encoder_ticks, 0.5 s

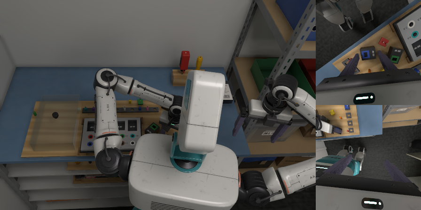R joints 153 57 -98 119 -36 112 -110, 240 -240 1213, 0 0 -100, 0 -100 0, 128. L joints 106 21 -108 116 99 -73 78, 351 48 917, 0 0 -100, 22 98 0, 74. Torso joints 358. Base. Camera -352 70 2030, 62 5 -78, 16 -98 7
3791,2702,938,3397,1638,3321,796,128,3258,2291,823,3367,3174,1214,2939,74,358,0,0,2048

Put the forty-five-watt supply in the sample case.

3791,2702,938,3397,1637,3320,796,128,3234,2285,805,3365,3142,1232,2949,74,358,0,0,2048
